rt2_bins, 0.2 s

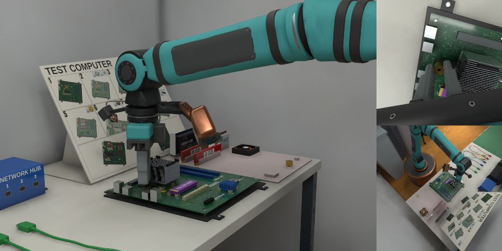R 709 322 45, 0 0 -100, 84 -55 0, 16. Camera -272 720 388, 87 -45 -22, -46 -89 -1

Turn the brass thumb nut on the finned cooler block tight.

0 128 128 128 128 127 87 255
